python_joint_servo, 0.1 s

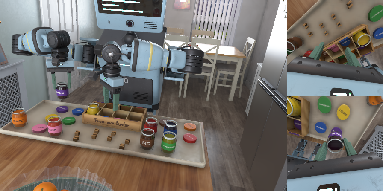R joints 135 57 -82 125 -71 102 -141, 395 -247 1032, 0 0 -100, 52 -86 0, 51. L joints 136 14 -91 89 106 -93 30, 491 14 1024, 0 0 -100, -71 -70 0, 68. Torso joints 377. Base. Camera 1264 258 1409, -91 -14 -39, -18 98 7
right.servo_j([2.348, 1.000, -1.432, 2.175, -1.240, 1.787, -2.463])
right.gripper.move(0.051)
left.servo_j([2.378, 0.245, -1.585, 1.554, 1.857, -1.631, 0.527])
left.gripper.move(0.068)
torso.move(0.377)
base.move(0.000, 0.000, 0.000)

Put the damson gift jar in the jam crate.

right.servo_j([2.376, 0.860, -1.412, 2.145, -1.189, 1.777, -2.412])
right.gripper.move(0.040)
left.servo_j([2.379, 0.346, -1.604, 1.548, 1.847, -1.646, 0.419])
